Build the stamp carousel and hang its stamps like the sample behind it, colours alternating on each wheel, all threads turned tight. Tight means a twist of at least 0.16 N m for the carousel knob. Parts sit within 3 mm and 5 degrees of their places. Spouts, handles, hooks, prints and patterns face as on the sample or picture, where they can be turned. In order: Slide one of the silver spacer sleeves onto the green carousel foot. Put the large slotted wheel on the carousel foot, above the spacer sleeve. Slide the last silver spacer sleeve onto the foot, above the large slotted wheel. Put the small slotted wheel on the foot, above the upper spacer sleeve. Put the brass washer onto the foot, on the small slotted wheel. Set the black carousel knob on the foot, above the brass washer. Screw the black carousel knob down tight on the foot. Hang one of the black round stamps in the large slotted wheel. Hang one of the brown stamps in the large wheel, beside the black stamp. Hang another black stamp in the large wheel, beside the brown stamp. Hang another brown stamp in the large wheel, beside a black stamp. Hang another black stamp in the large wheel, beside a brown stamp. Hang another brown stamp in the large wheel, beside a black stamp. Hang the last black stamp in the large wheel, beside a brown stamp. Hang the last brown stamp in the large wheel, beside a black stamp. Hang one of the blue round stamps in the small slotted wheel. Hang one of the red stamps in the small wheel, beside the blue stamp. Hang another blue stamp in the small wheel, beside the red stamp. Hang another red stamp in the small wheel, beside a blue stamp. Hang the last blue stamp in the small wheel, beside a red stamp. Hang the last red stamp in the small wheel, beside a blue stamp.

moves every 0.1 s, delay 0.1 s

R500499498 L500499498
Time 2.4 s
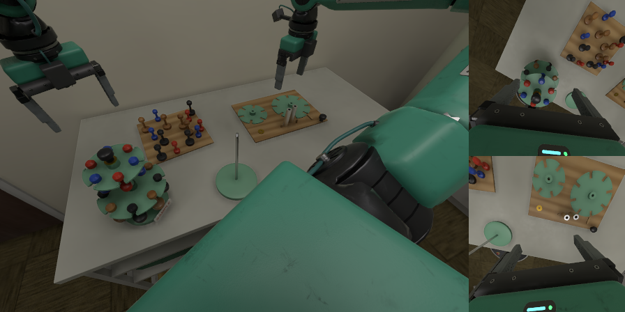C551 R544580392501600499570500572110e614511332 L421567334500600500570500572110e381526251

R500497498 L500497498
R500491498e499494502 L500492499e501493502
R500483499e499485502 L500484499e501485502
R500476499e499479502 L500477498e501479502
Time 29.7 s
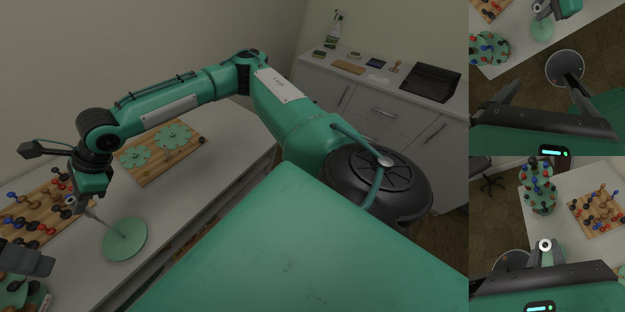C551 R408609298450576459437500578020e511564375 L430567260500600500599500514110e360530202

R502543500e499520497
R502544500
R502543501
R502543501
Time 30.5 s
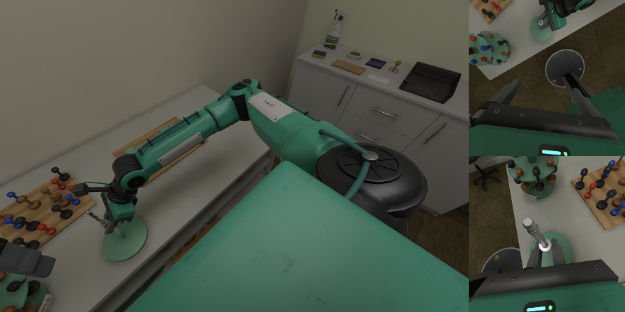C551 R409645297450577459437500578020e511583371 L430567260500600500599500514110e360530202

R502519501
R502513501
R502509501
R502504501
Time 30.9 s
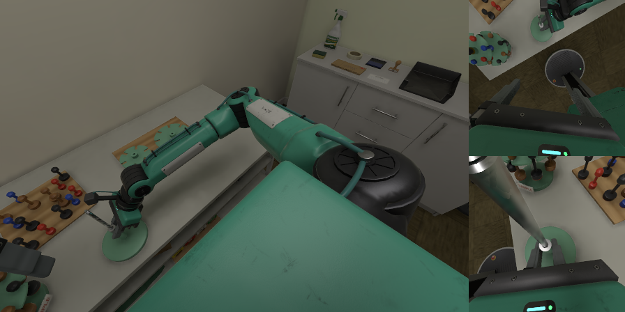C551 R409654297450577460437500578020e511588370 L430567260500600500599500514110e360530202

hold
hold
R502502501501500500522
hold
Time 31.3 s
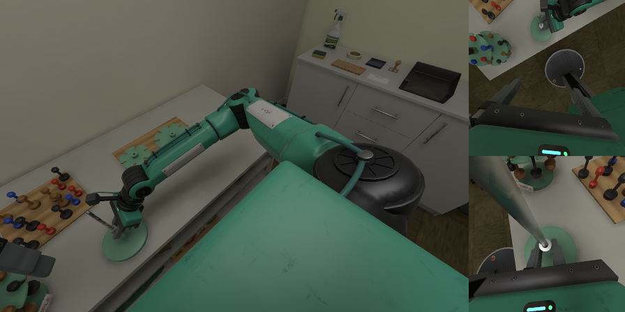C551 R408655297450576460437500578020e511588370 L430567260500600500599500514110e359530202

R501501500500500500500
R500498500
R503494501
R508487505
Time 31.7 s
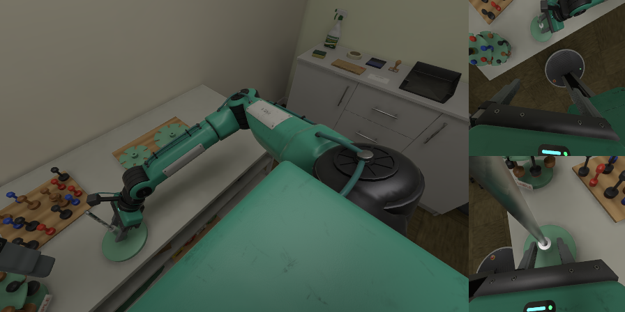C551 R409656298450577460437500578042e511588369 L430567260500600500599500514110e359530202

R514479512500501500512
R520473520500502500500
R522476531500505500500
R520484542500510500500e537485512
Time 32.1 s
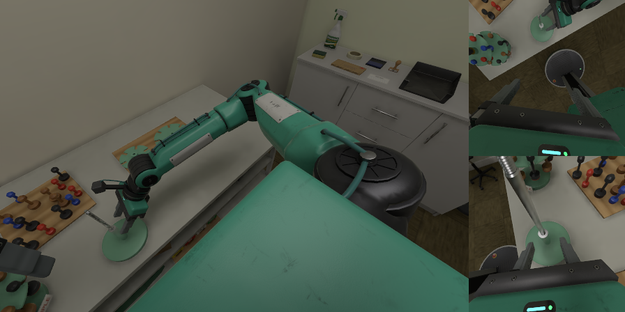C551 R415647304449577461439500579054e518584373 L430567260500600500599500514110e360530202

R516492551500513500500e537488509
R512495556500515500500e535490507
R510497558500516500500
R510497559500516500500
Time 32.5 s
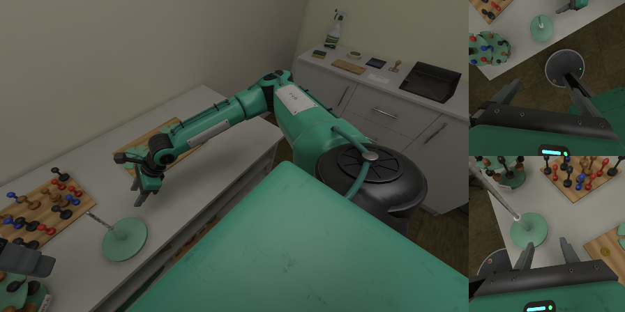C551 R420644326443577471456500590054e533578377 L430567260500600500599500514110e359530202

R510497559500516500500
R509497558500516501500
R508497559500516501500e520492501
R509497559500515500500
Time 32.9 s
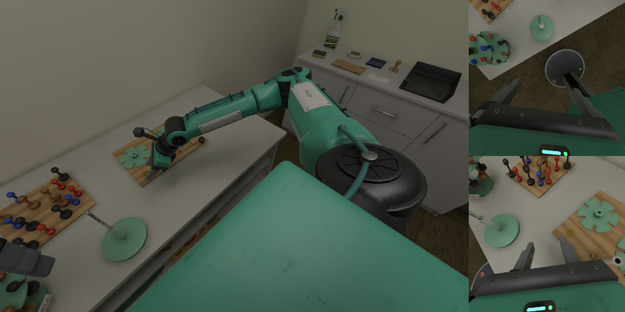C551 R424643351437576485477500597054e545576378 L430567260500600500599500514110e359530202

R509496559501515500500
R510498558501516500500
R509500558500516500500
R510502558500516500500
